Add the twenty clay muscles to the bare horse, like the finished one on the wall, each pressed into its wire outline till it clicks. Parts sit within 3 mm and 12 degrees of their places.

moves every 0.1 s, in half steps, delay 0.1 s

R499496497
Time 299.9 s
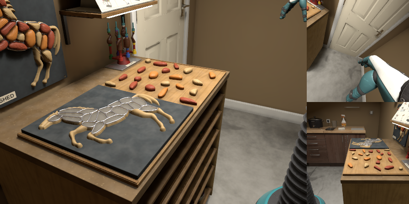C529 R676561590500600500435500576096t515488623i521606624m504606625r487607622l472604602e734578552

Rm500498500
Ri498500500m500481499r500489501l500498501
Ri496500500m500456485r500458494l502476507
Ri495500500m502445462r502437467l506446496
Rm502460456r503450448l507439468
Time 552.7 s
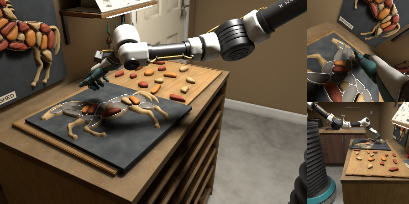C529 R452595447500600500417500556000t564596580i523580605m505584611r486578606l469568591e554547433

R491504501 B533464500
B539456500
B542453499
B542453499
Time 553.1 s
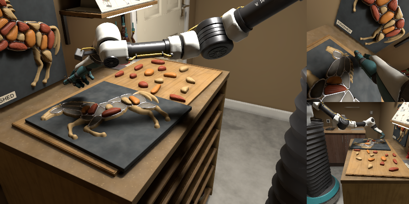C529 R435595453500600500417500556000t564596580i523580605m505584611r486578606l469568591e536547437

B539456500
B534462500
B527471500
B517482500
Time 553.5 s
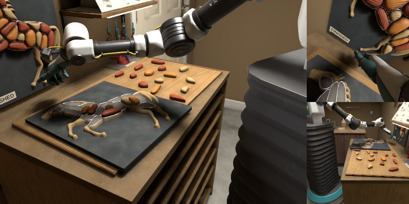C529 R411596460500600500417500556000t564596580i523580605m505584611r486578606l469568591e514547446

B507493500
hold
hold
hold
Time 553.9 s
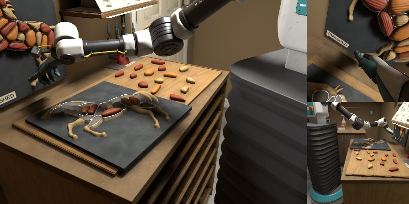C529 R405595462500600500417500556000t564596580i523580605m505584611r486578606l469568591e509547448

hold
hold
hold
hold
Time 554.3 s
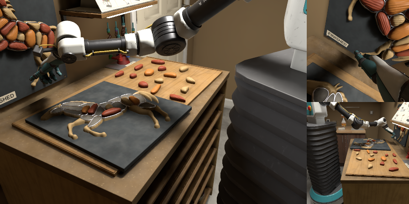C529 R406595462500600500417500556000t564596580i523580605m505584611r486578606l469568591e508547447

hold
R505496498
R503512499502500505500
R503532499507500509500
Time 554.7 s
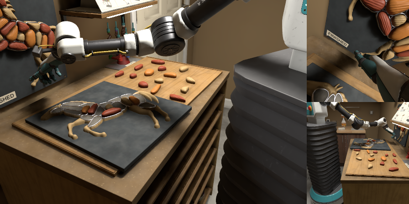C529 R405595462500600500417500556000t564596580i523580605m505584611r486578606l469568591e508547447

R503556499509500514500
R501566498512500518500
R503564499511500515500
R503552497508500512500
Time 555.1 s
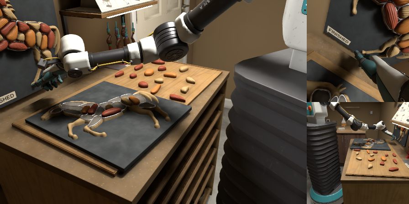C529 R405605462492600505418491556000t564596580i523580605m505584611r486578606l469568591e510551444

R503538499505500508500
R503534497504500506500
R508522495
R514512491
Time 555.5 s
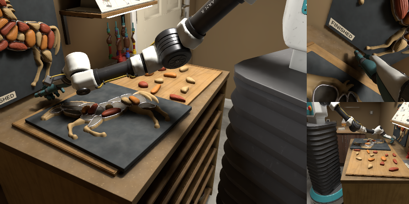C529 R405614462486599509418483555000t564596580i523580605m505584611r486578606l469568591e511554439

R518502488
R519498484
R521496480
R522498476
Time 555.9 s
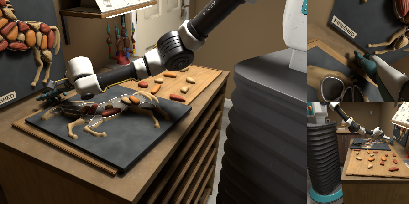C529 R407616460485598510418482555000t564596580i523581605m505584611r486581606l469568591e514556440

R523498473m500499500r501494499
R526498467i500495499m500497500r501491498
R528498461i500492498m500494500r501488497
R531500458i500489497m500492499r501486497
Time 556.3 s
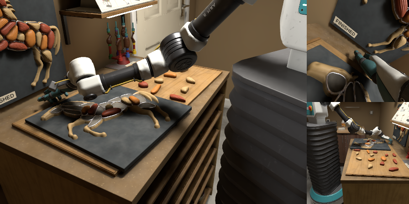C529 R409616459486598511418482555000t564596580i523588607m505590612r486588608l469568591e517558441

R534500457i500487496m500490499r501483495
R534500457i500486496m500489499r502481494
R532502463i500497499m501487498r502479493
R521504474i500503502m502479498r500501501
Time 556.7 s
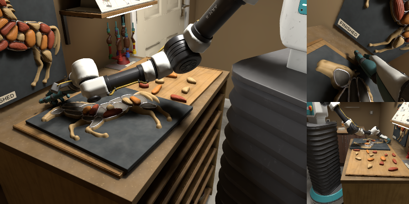C529 R413615454485598510418482555000t564596580i523576603m503599613r487575604l469568591e521560442

R518504477i500504502m502476496r500501501
Ri500503501m502474495r500500501
R508504486i500502500m502472494r500499500
R500502494m502470493
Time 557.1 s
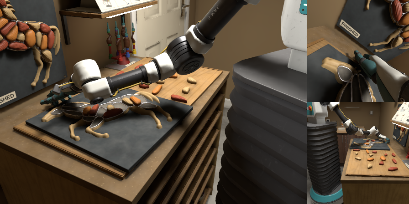C529 R414615452485598511418482555000t564596580i523581605m504600614r487579606l469568591e522560442

R496494499496500499500m501470492
R496482500495500496500i500499500m501469490
R502462501494500493500m500471488
R511442500493500491500m500474488r500501500
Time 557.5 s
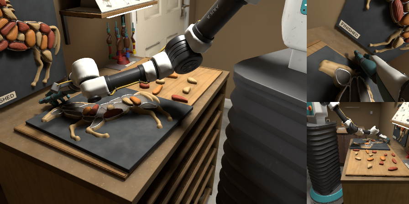C529 R412614453486599509418483555000t564596580i523581605m505590614r487578605l469568591e520559442

R525428497492500488500m500490495
R532430500492500486500m500510505
R530438501492500486500m499514507
R528448500494500489500m499514505
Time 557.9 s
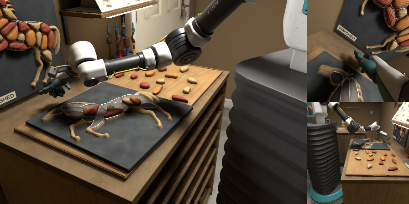C529 R416603452493600504417492556000t564596580i523580605m506569606r487578605l469568591e520555450

R520460499495500492500m500509503
R515472495496500494500m500505501
R508484497
hold
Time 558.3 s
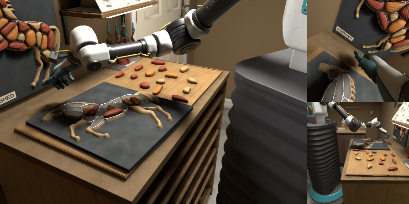C529 R420596452499600501417499556000t564596580i523580605m505584611r487578605l469568591e521549458

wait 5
R501496498
hold
hold
R501498498t503498501i500501502m500499500
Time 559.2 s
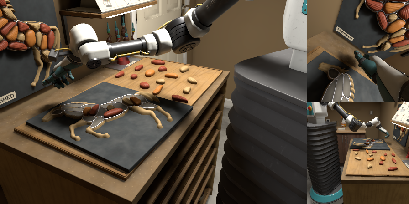C529 R420595452500600500417500556000t564596580i523580605m505584611r487578605l469568591e520549458

Rt511479513i498506511m500491497r500495499
Rt506448532i495515518m500473486r501480491l501491497
Rt480421541i494518515m501465474r502469478l505479488
Rt445415529i494513507m501473472r503470468l508474476
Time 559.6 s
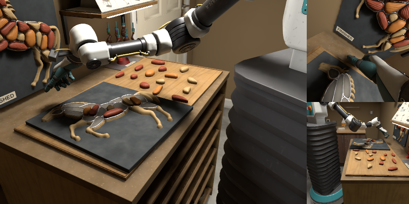C529 R420595452500600500417500556002t574562603i520593621m505565602r487565600l470563589e520549458

Rt446443513r502483474l506481476
Rt465469499i499505500l506492482
Rt489488497m501498494r500499494l504499493
Rt496495498r500499496l502500496
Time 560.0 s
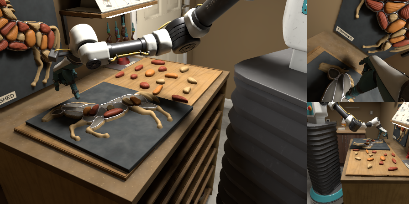C529 R420595452500600500417500556069t518490624i515604624m506545579r490541570l477539563e520549458

Rm500499497
B499500498
B495503490
B489508477
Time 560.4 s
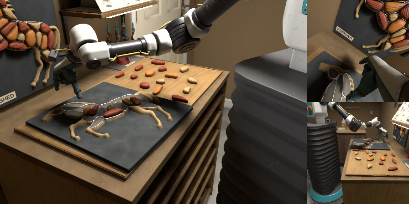C529 R420595453500600500417500556072t515488623i516606624m506544575r490540567l478539560e521549458

B481513462
B474518448
B468522436
B465524429
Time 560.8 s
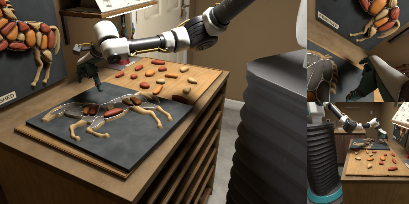C529 R441595471500600500424500566072t515488623i516606624m506544575r490540567l478539560e538549464

B463526424
B463527423
B464527424
B466524430
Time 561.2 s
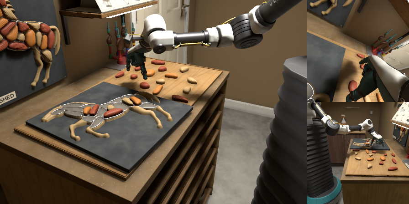C529 R484595497500600500440500580072t515487623i516606624m506544575r490540567l478539560e575549470

B470521438
B475517449
B482512463
B489507478
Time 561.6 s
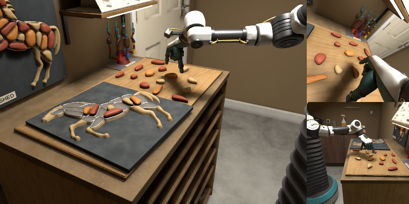C529 R521595511499600500454499589072t515487623i516606624m506544575r490540567l478539560e608549469

hold
hold
hold
hold
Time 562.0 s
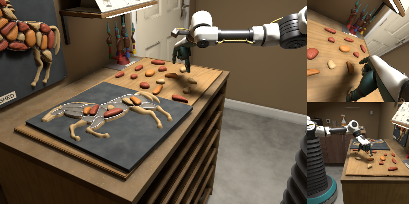C529 R525596513500600500457500590072t515487623i516606624m506544575r490540567l478539560e615549467

hold
hold
hold
hold
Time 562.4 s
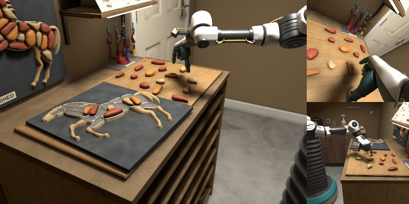C529 R526595513500600500457499590072t515487623i516606624m506544575r490540567l478539560e615549468

hold
hold
hold
hold
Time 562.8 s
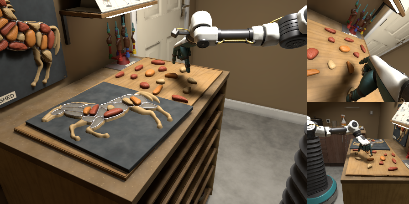C529 R525595513500600500457500590072t515487623i516606624m506544575r490540567l478539560e615549468

R498496499500494500500t499513502i499489502
R497496501500488500500t499516502
R494498504500480500500t500509501i500491501
R493498506500476500500t500504500i500495500
R491498507500474500500t500503500i500495500
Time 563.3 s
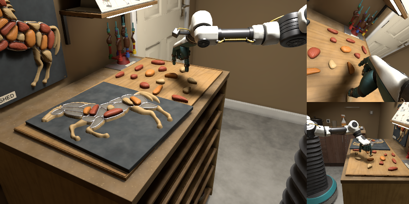C529 R525595513500600500451500587054t515501625i515595625m506544575r490540567l478539560e616548469

R491498507500472500500t500507501i500495501m500500499r500500499l501500499
R491500507500468500500t501520499i501482500m500500497r500500497l501500498
R490502509500466500500t500506500i500494500m500500499r500500499l500500499
R487502510500462500500t501514499i501485499m500500498r500500498l500500498
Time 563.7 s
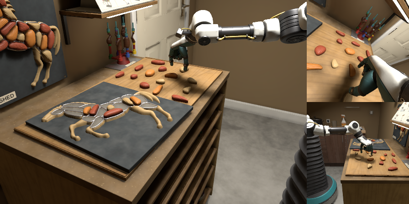C529 R523596515500600500435500576041t515509625i515586626m506544573r490540565l479539559e617545471

R486504509500460500500t500489500i500510500m500500502r500500501l500500501
R485506511499456502500t500489500
R487508512499454502500
R485510511502452501500i499504499r500500501
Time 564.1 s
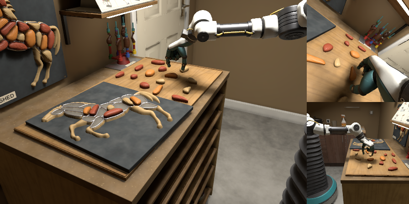C529 R520597517500600500418501557041t515509625i516586626m506544574r490540565l478539559e615543473

R485510511502452501500
R486510509500458500500
R490508509500466500500
R494508504502476501500
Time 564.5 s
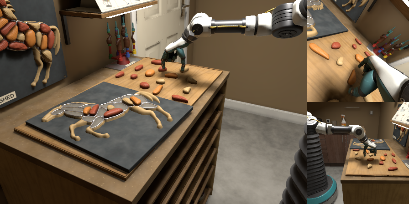C529 R517600520500600500405500530048t515504625i515590625m506544575r490540566l478539559e609541473

R498506499502486501500
R501502498
R501498496
hold
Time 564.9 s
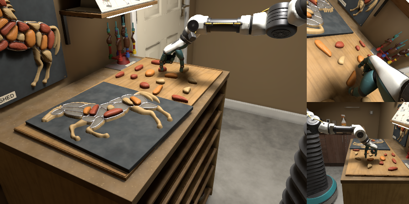C529 R516602521500600500402500519048t515504625i515590625m506544575r490540566l478539559e605541472

R501496496
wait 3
R503496497
hold
R503494497
hold
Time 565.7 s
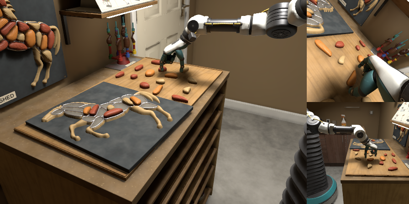C529 R516602521500600500402500519048t515504625i515590625m506544575r490540566l478539559e605541472

hold
hold
R501506498500498500500
R498514499500496500500
R497524497
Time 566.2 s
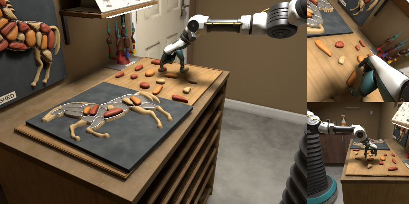C529 R516602521500600500402500519048t515504625i515590625m506544575r490540566l478539559e605541471

R497526497
R501522496
R501514496
hold
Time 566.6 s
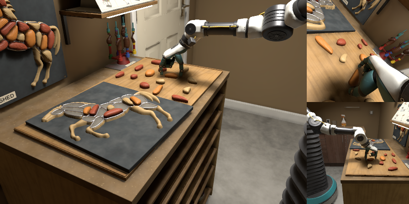C529 R516608521500600500401500517048t515504625i515590625m506544575r490540566l478539559e601543469

hold
hold
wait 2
Rt500511500i501494500
hold
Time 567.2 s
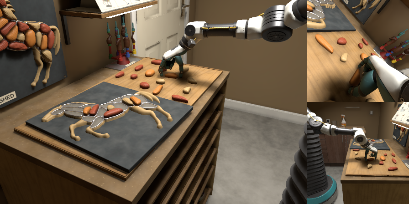C529 R516609521500600500401500517048t515504625i515590625m506544575r490540566l478539559e601543468

Ri500494500
Rt500498500i500494500
Rt500501500i500495500m500500499r500500499
Rt500506499i500493500m500500497r500500497l501500497
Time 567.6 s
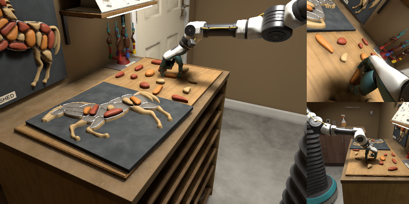C529 R516609521500600500401500517038t515510625i515583625m506544575r490540566l478539559e601543468

R503490497t500508499i500495500
R503478497t500509499i500493500m500500497r500500497
R503462499i501492500m500500497r500500497l500500498
R503446499t500507500m500500497l500500498
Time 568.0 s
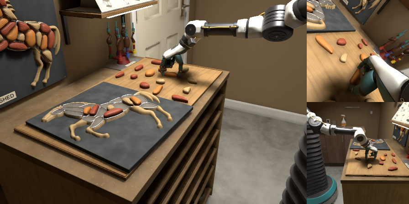C529 R516607521500600500401500517036t515512624i515583625m506544571r490540563l479539557e601543469

R501440496m500500497r500500497l500501498
R502444494
R502456494m501500497r500501498l501501498
R501468496
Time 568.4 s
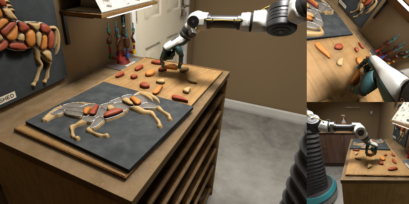C529 R516597521500600500402500517037t515512625i515583626m506544568r490540560l479540554e606539473

R501480496
R501488498m500500498r500501499l500501499
hold
hold
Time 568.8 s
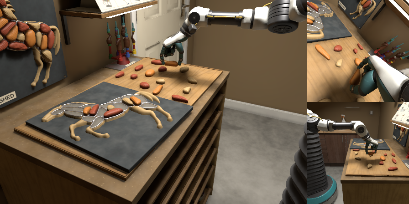C529 R516594521500600500402500517037t515512625i515583626m507544565r490541558l479541553e607538474

hold
B501500501
B506503507
R501496496 B517507519
R498496495501500498500 B528512532
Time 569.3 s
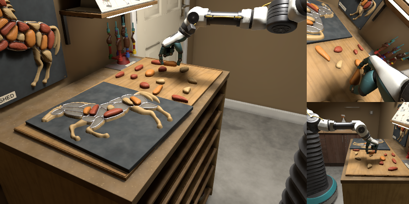C529 R513594519499600500401499516037t515512625i515583626m507544564r490542558l479542552e606538474

B537515541
B539517545
B537516542
B529512534
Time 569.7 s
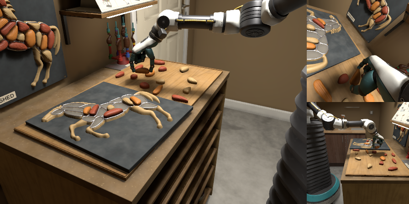C529 R479594497501600500400501504037t515512625i515583626m507544564r490542558l479542552e580538464

B519507521
hold
hold
hold
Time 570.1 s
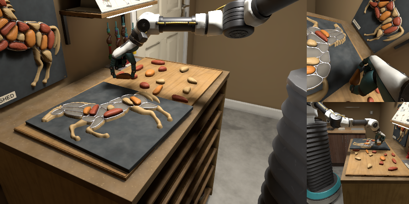C529 R467594487501600500400501499037t515512625i515583626m507544564r490542558l479542552e565537458

hold
hold
hold
hold
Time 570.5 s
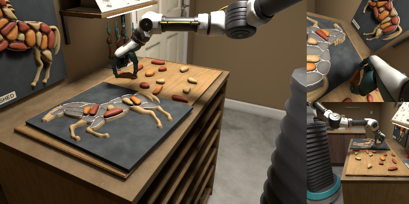C529 R468594488500600500400500499037t515512625i515583626m507544564r490542558l479542552e565538458

hold
hold
hold
R503496497
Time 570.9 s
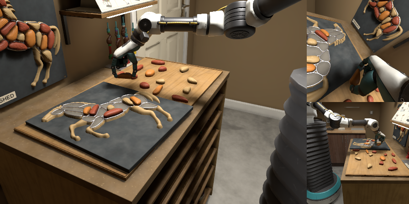C529 R467594488500600500400500499037t515512625i515583626m507544564r490542558l479542552e565538458

hold
R499494487500506500500
R494492476500516500500
R489492455500530500500
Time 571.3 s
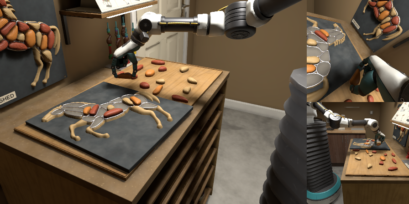C529 R467594487500600500400500502037t515512625i515583626m507544564r490542558l479542552e565538458

R485492439502542501500
R481490422502554501500
R476490413500562500500
R473490410500568500500
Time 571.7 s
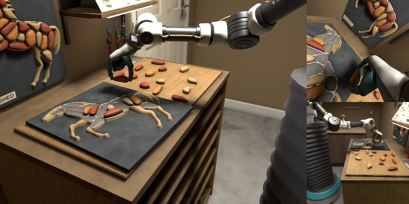C529 R464593475500600500405500530037t515512625i515583626m507544564r490542558l479542552e567545453

R471492409500568500500
R471494407502568501500
R473498410500568500500
R474502411500566500500
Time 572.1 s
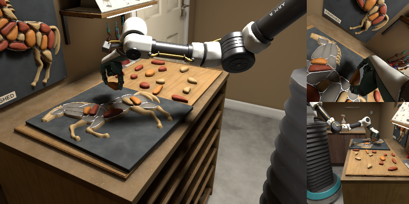C529 R459592458500600500427500568037t515512625i515583626m507544564r490542558l479542552e558556434

R476504413501564498500
R477504420503558499500
R480502430503550499500
R486502447500540500500
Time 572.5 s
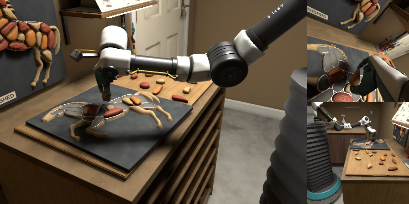C529 R454594442500600500460500592037t515512625i515583626m507544564r490542558l479542552e545557411

R491504458500530500500
R496506473500520500500
R498508482500512500500
R501506492500506500500
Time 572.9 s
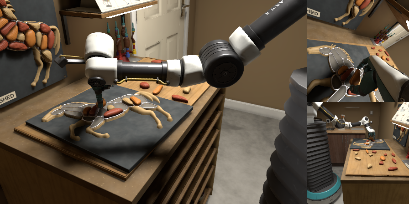C529 R451595435500600500478500597037t515512625i515583626m507544564r490542558l479542552e538553401

hold
R501500496
hold
hold
